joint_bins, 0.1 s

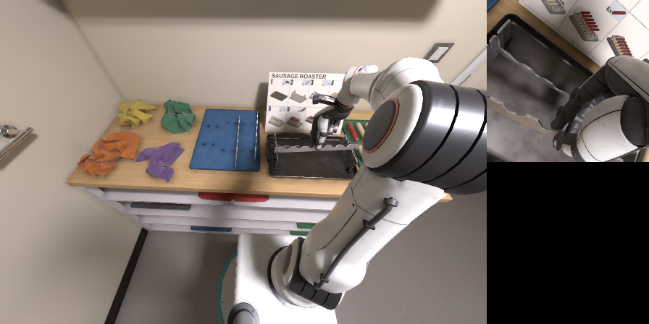R joints 19 10 104 -12 64 -39, 540 -137 984, -42 0 -91, 91 0 -42, 0, tips 21 54 176, 34 73 178, 9 75 178, -14 58 83, -31 58 75. Torso joints 477. Base. Head 3 53. Camera 15 160 1535, 60 3 -80, 5 -100 0

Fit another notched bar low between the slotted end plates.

131 120 140 141 114 123 0 128 128 128 128 128 128 128 128 128 128 128 127 128 129 127 128 128 128 128 128 128
